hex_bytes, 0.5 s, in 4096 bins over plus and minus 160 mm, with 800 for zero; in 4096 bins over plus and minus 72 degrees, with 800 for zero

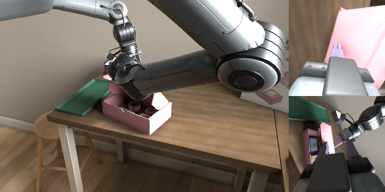R -81 345 824, -10 40 91, 30 -86 41, 56. L -24 441 924, 28 94 -21, -48 -6 -88, 1. Base. Camera 1289, 0 48 88, 100 1 0

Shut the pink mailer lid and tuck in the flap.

7DF66881F8227FD81C6638875DCA078B89328DEF11800800800
